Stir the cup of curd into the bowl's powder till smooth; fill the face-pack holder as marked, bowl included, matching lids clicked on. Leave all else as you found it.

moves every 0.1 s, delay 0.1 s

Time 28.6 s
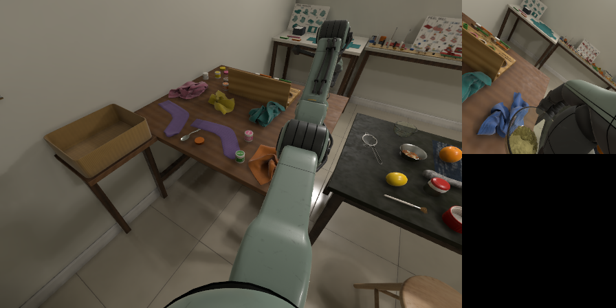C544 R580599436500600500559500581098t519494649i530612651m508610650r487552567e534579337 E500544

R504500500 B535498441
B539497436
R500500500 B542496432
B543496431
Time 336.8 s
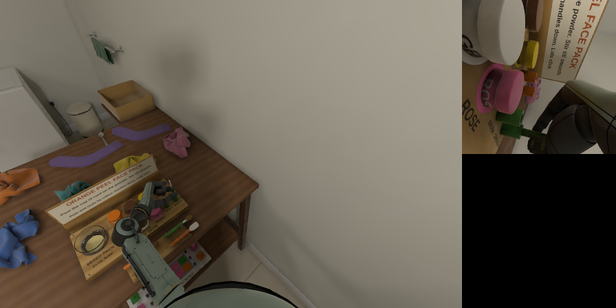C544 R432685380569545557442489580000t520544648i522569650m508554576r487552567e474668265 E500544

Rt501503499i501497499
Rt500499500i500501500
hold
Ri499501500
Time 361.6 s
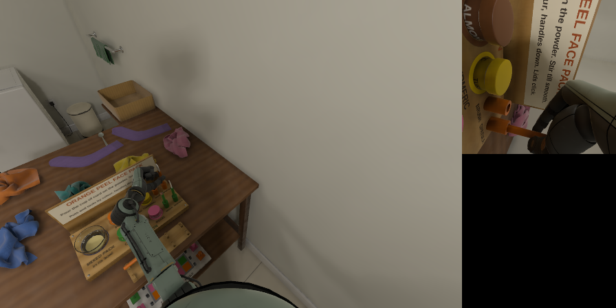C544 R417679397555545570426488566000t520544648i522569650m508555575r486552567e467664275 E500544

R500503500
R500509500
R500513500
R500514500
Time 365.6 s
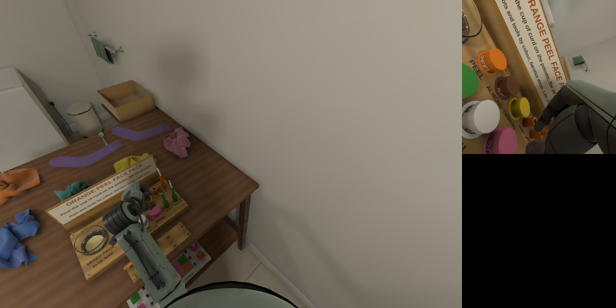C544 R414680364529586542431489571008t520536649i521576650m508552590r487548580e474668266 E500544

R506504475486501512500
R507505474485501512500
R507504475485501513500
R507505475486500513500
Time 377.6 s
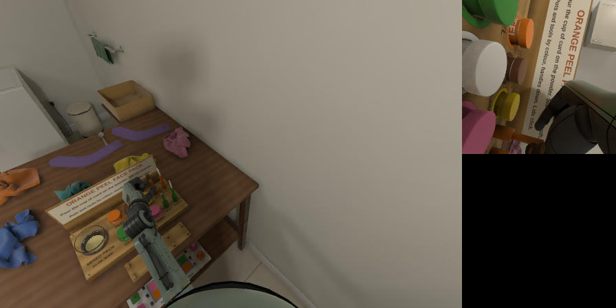C544 R407679383523545586405490530012t519534649i520578650m508552589r487548579e478670264 E500544

R497465492
R499464497
R500467499
R500475500
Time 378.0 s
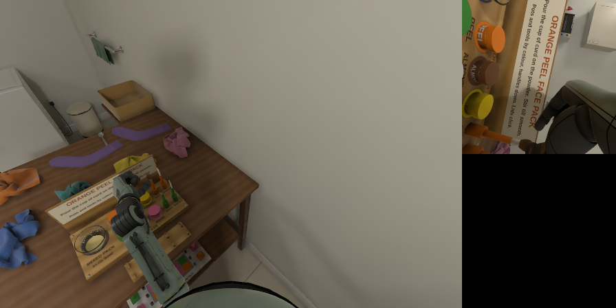C544 R405664380523545586405490530012t519534649i520578650m508552589r487548579e477669264 E500544

R500484500
R500491501
hold
hold
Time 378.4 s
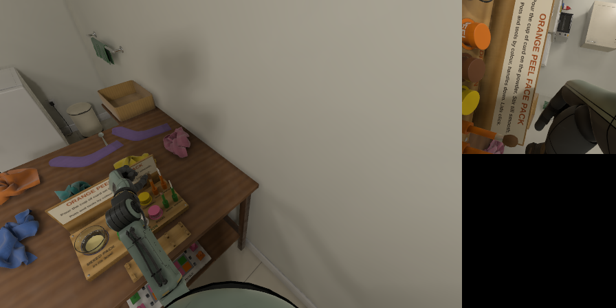C544 R405657380523545586405490530012t519534649i520578650m508552589r487548579e474668267 E500544

hold
R504493493t500496500i499504500
R509484486t500493500i499507500
R514475479t500490500i499510500
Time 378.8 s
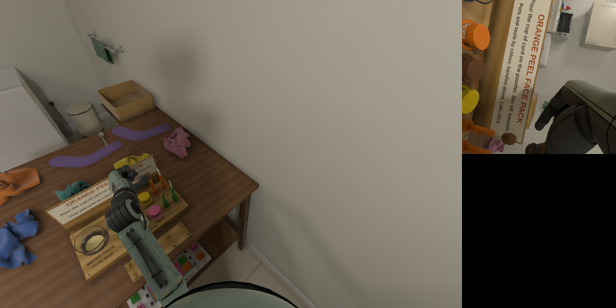C544 R407655378523545586405490530015t519532649i520580650m508552589r487548579e475668266 E500544

R518468473t500489500i499511500
R520465471t500489500i500511500
R519467473t500489500i500511500
R514475480t500488500i500511500
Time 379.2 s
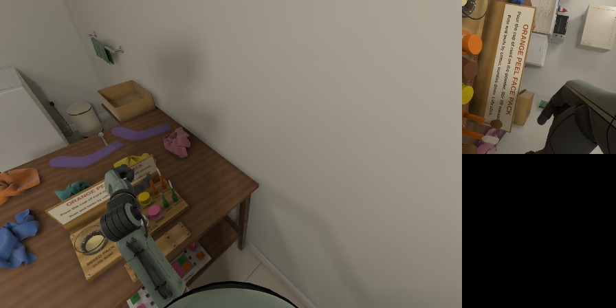C544 R414641366523545587405490530034t519519649i519594650m508552589r487548579e477670263 E500544

R509484487t500488500i500511500
R504492494t500488500i500511500
Rt500489500i500511500
Rt500489500i500510500
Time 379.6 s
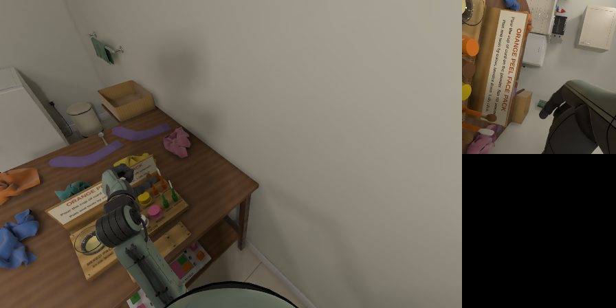C544 R418635361523545586405490530056t519505649i519608650m508552589r487548579e477670262 E500544

Rt500489500i500510500
Rt500489499i500507500
Rt501492498i501508498
hold
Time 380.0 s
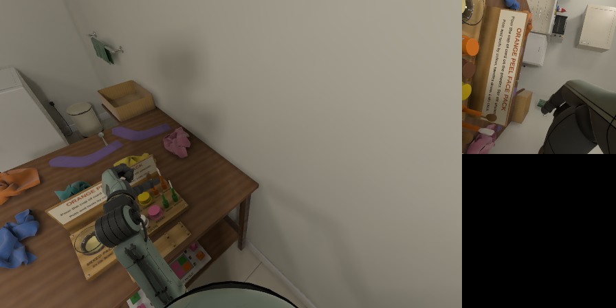C544 R418635361523545586405490531077t519490648i519621650m508552589r487548579e477669262 E500544

Ri500504499
Rt500499500
hold
hold
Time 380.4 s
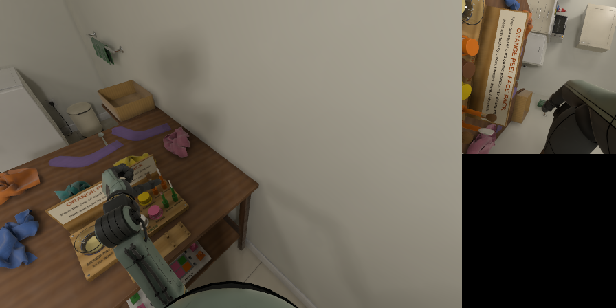C544 R418635361523545586405490531082t520487647i520624649m508552589r487548579e477669262 E500544

hold
hold
hold
hold
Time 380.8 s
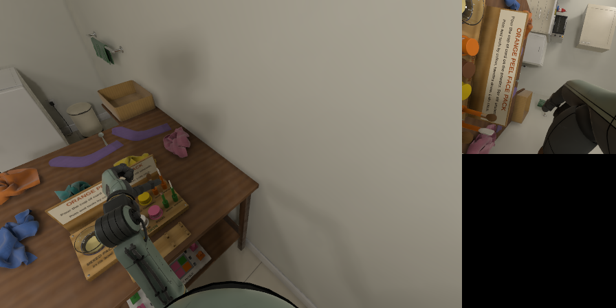C544 R418635361523545586405490531083t520487647i520625648m508552589r487548579e477669262 E500544

hold
hold
hold
hold
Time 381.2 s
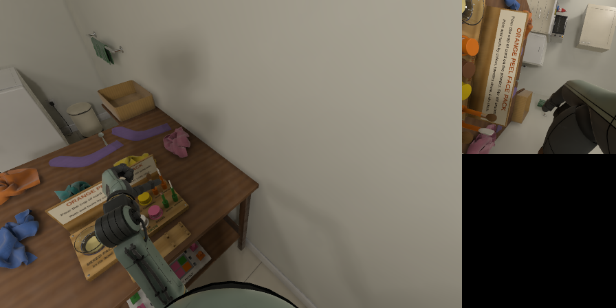C544 R418635361523545586405490531083t520487647i520625648m508552589r487548579e477669262 E500544

hold
hold
hold
hold
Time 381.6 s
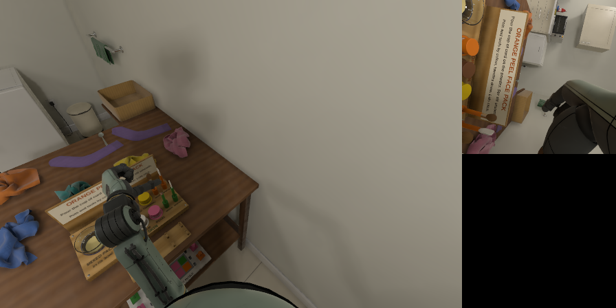C544 R418635361523545586405490531083t520487647i520625648m508552589r487548579e477669262 E500544

hold
hold
hold
hold
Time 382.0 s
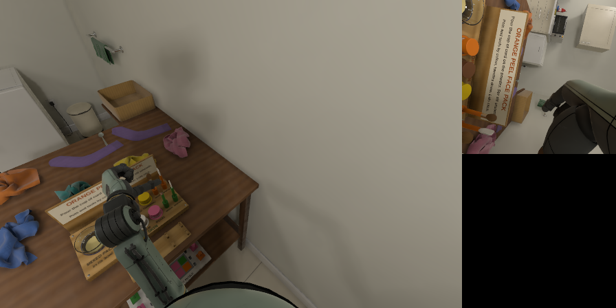C544 R418635361523545586405490531083t520487647i520625648m508552589r487548579e477669262 E500544

done
